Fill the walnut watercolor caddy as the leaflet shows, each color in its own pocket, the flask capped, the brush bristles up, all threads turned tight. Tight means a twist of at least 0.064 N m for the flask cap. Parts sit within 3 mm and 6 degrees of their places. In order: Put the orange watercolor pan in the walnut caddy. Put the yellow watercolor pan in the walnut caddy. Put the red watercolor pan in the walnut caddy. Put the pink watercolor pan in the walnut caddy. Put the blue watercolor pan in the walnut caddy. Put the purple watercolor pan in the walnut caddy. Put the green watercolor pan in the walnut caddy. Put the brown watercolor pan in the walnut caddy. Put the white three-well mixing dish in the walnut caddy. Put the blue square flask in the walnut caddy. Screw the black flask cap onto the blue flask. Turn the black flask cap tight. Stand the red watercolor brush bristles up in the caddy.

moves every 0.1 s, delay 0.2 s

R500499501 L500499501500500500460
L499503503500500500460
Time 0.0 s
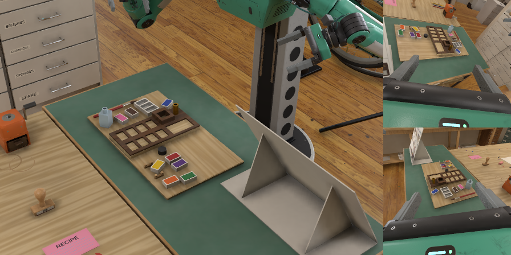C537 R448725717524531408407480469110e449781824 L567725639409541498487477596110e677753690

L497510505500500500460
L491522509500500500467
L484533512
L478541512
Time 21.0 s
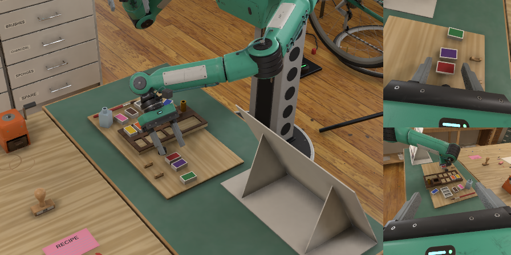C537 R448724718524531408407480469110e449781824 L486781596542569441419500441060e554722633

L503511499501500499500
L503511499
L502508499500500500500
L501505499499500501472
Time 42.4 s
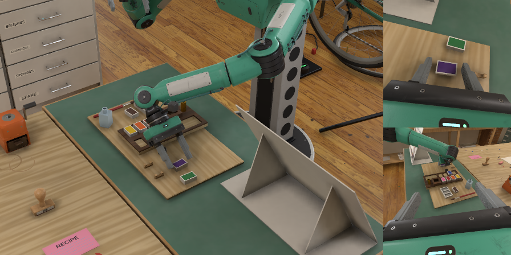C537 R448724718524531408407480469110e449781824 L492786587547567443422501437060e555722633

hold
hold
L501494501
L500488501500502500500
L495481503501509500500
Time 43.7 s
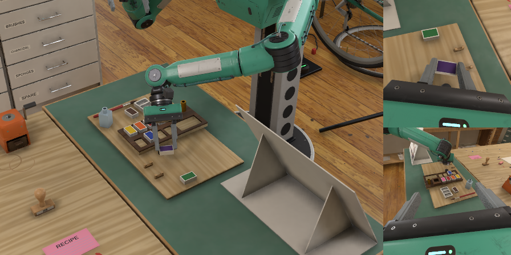C537 R448724718524531408407480469110e448781824 L479778595502572431400501497041e569713627

L476496519503534502500e517494496
L476497520503534502500e515497497
L477499520503533502500e514498497
Re499501498 L479500519503531502500
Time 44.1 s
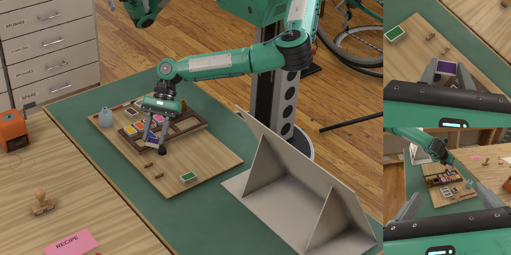C537 R448725718524531408407480469110e449781825 L469777603469575441410498544041e576711625

L483503517503528502500
L489502511502520501500
L496505506501511501500
L498503503
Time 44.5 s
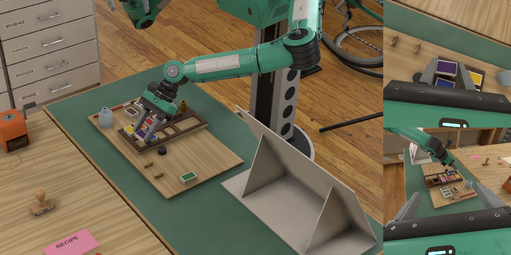C537 R447724718524531408407480469110e449781824 L461777610449576460434494575041e579709625

L500501501500501500500
hold
hold
hold
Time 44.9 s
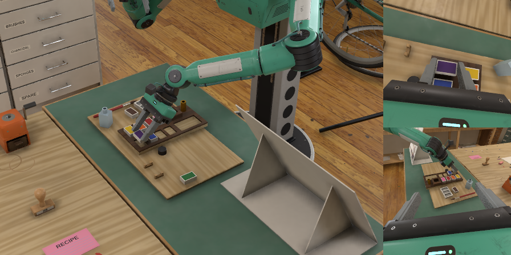C537 R448724718524531408407480469110e449781824 L460779611444576466442493581041e580710624

L500501501
L501504501
L501505501
L501505500
L501505500
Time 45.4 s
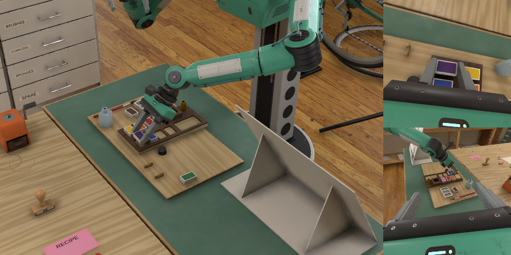C537 R448724718524531408407480469110e449781824 L460780611445576466442493581041e579711625

L501504500
L500501499499500500500
L500500499496500502500
L501501501492500504500
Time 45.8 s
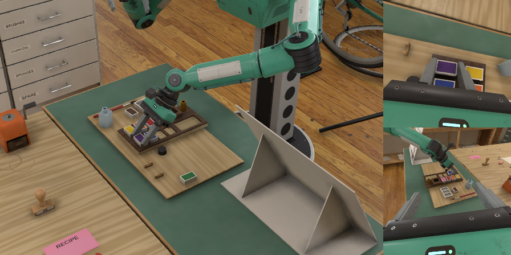C537 R448724718524531408407480469110e449781824 L460783611445576466442493581041e579712625

L502502502491500504500
L501502502493500503500
L501501501496500502500
L501500501498500501510
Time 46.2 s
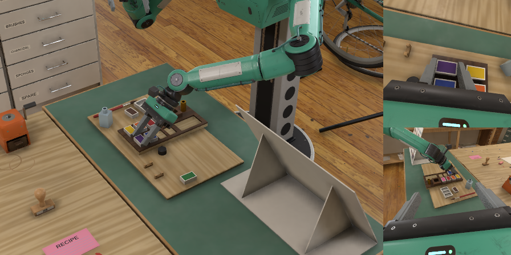C537 R448724718524531408407480469110e449781824 L460784611441569458442499581041e580715625

L501500501499500500508
hold
L500499501
hold
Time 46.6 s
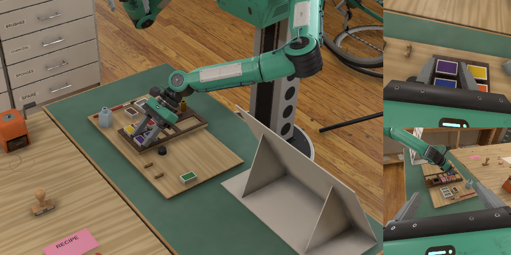C537 R448724718524531408407480469110e449781824 L460784611441568457442501581049e581716625

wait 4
L500499502
hold
hold
hold
L502493501
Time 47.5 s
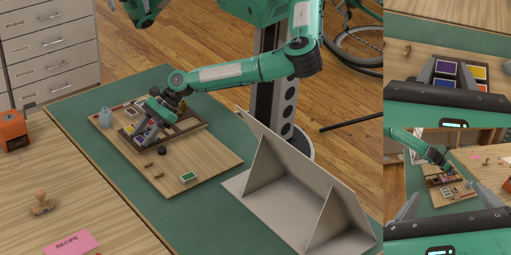C537 R448724718524531408407480469110e449781824 L460784612441568457442501581049e580716625

L505487500500498500500
L511482494500490500500
L518483486500481500511
L525488476500472500500e497496500
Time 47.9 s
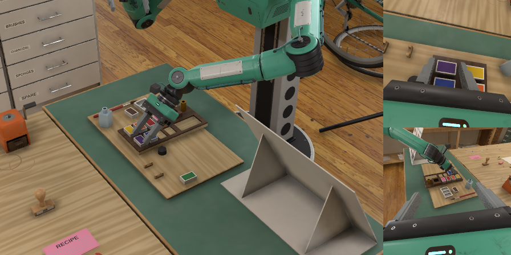C537 R448724718524531408407480469110e449781824 L462780611443568454437501578049e582715624

L530495469500466500500
L532499465500463500500
L534502465500462500500
L534502466500462499500e481506504
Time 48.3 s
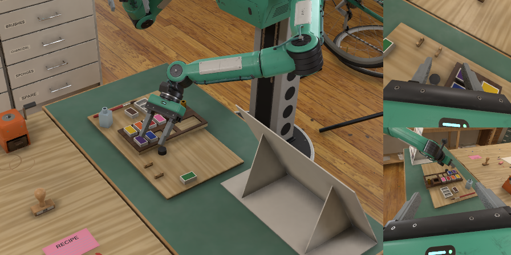C537 R448724718524531408407480469110e448781824 L473777599469568434410500543060e580715625

L534502467500462499500e480505505
L534502468500463500500e479506505
L535504470500463500500e477506505
L532505473500464500500e476509507
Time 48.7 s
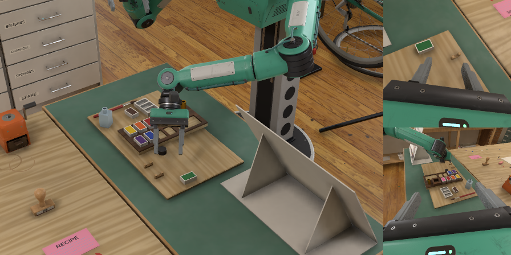C537 R448724718524531408407480469110e449781824 L485778586502568427400500497060e575716626

L527505477500468499500e474508508
L518504486500478499500e479507507
L510503494500488500500
L504501499
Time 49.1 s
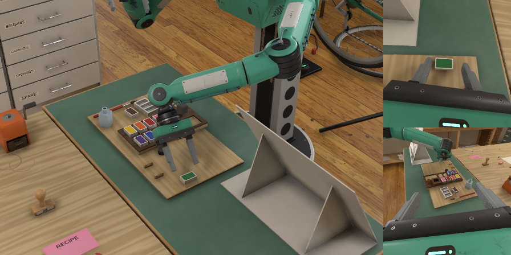C537 R448725718524531408407480469110e449781824 L497780574538568437414501449060e565720629

R501499501
hold
hold
L501504499
L502508498
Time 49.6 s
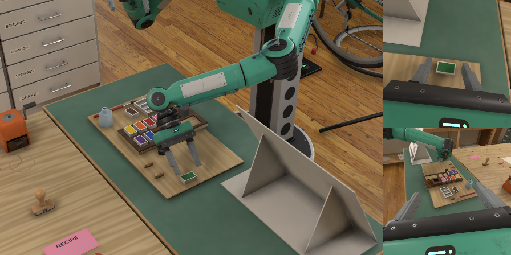C537 R448724718524531408407480469110e448782824 L498781574540568439416500446060e565720629

L502511498
L502510498
L502508499
L502506500500500500472
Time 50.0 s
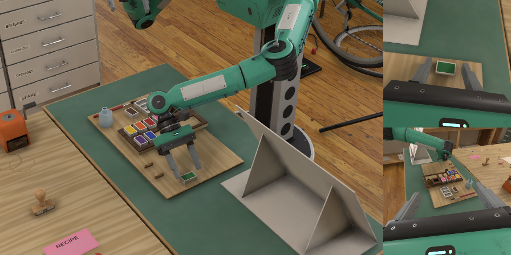C537 R448725718524531408407480469110e448782824 L498784573540568439416500446060e564722629

hold
hold
hold
hold
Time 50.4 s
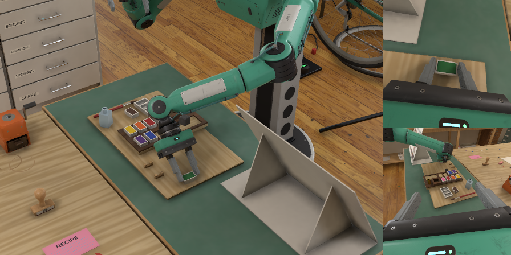C537 R448725718524531408407480469110e448782824 L499787572540568439416500446042e564723630

L500493501
L499487503500502500500
L495480509500510501500
L491479518501519501500
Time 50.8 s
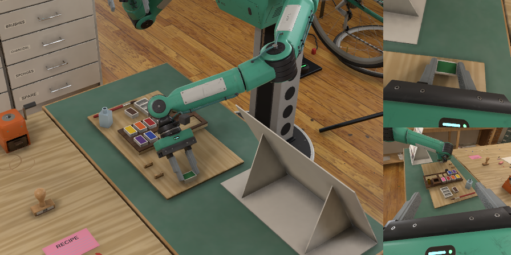C537 R448725718524531408407480469110e448782824 L498785573539568438415501447041e564722629

L485483528503528501500
L480490536504534501500
L478495541503536501500
L477496543503537501500
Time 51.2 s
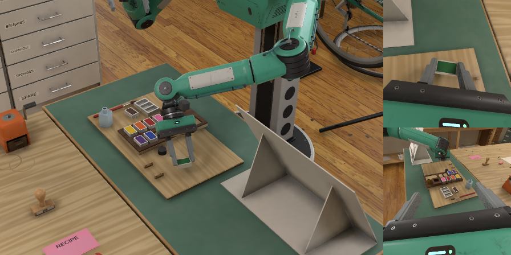C537 R448724718524531408407480469110e448782824 L494779581519570432403501474041e573718626

L477496544504538501500e523494497
L478496544504537502500e523492497
L478497546504537502500
L479499546504537501500
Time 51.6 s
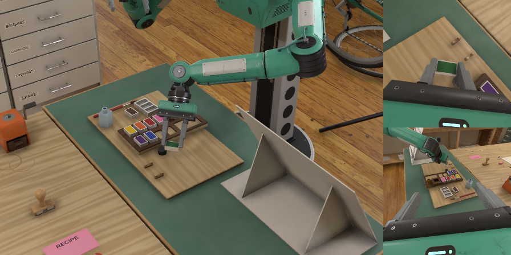C537 R448724718524531408407480469110e449781824 L484777599481574435404499527041e584716624

L480500542504536501500
L484503537503532502500
L490505525502522502500e505499500
L495505513501512501500
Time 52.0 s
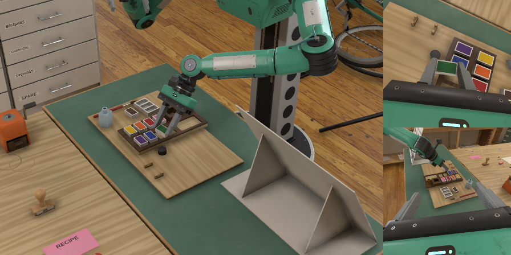C537 R448724718524531408407480469110e449781824 L476778617452577457430496571041e591714624

L498502505
hold
L500499501
hold
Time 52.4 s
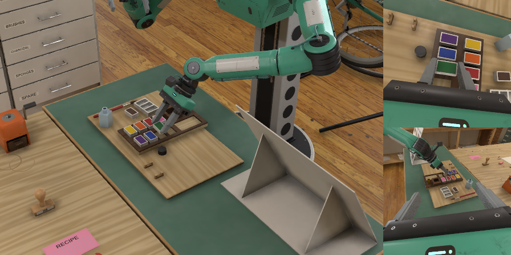C537 R448725718524531408407480469110e449781824 L474779622445576466442494581041e593714623

hold
L500501501501500500500
L501504501
L501505500
L501505500500500499500
L500505500
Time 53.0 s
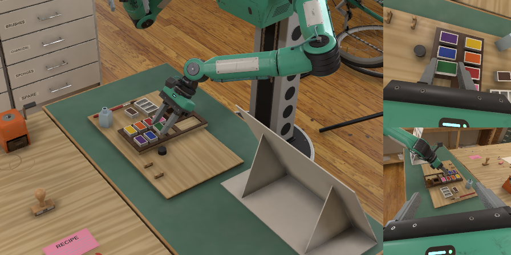C537 R448725718524531408407480469110e449781824 L474781622445577467442493581041e593714624

L500504500
L500502499
L501501499497500501500
L501501501493500503500
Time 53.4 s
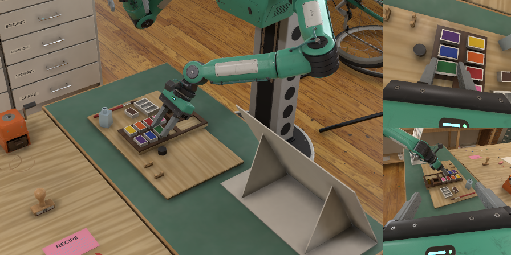C537 R448725718524531408407480469110e449781824 L474783621446577467442493581041e592715624

L501501502491500504500
L501501502492500504500
L501501502495500503500
hold
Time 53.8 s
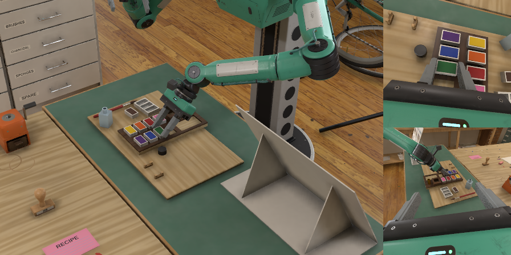C537 R448725718524531408407480469110e449781824 L474784622443572460442499581041e593717624

L500500501499500500510
L500500500499500500508
hold
L501499501
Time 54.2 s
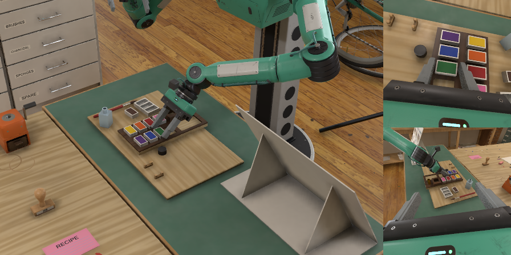C537 R448725718524531408407480469110e449781824 L474784622441569458442500581049e593719624

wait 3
L502493501
L502487503
L501482505e498490499
L499482510500499500511
